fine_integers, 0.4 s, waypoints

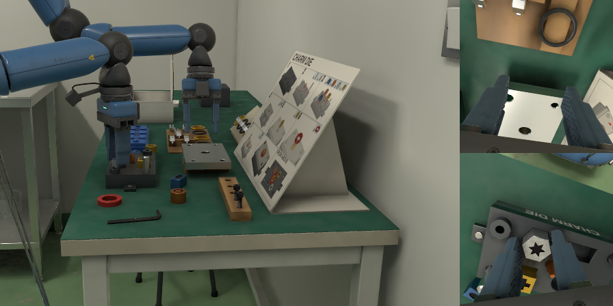R 393 -70 53, 1 0 -100, -49 87 0, 34. L 582 124 71, 0 -20 -98, 100 2 0, 59. Base. Camera 489 -1188 361, 12 96 -26, 99 -12 2
39259,-7033,5255,-8020,30303,-16,3414,58204,12448,7068,20937,21324,-2125,5908,0,0,0

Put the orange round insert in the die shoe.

41881,-10368,9255,-5068,30916,-22,3714,58235,12445,7141,20936,21321,-2120,5908,-20,-30,-3
